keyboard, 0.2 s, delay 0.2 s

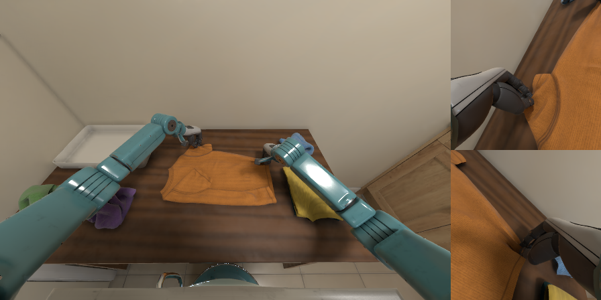R 178 538 398, -1 100 0, 5 0 100, 0, tips 15 45 121, 22 55 125, 2 52 124. L -141 529 495, 0 100 0, -56 0 -83, 0, tips 18 -44 122, 22 -57 126, 4 -51 123. Base. Head 0 49. Camera 1353, 0 75 66, 100 0 0

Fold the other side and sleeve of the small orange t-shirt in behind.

R> r2 s1 L> r17 s11 q4 thumb 1 -1 -1 index 0 1 0
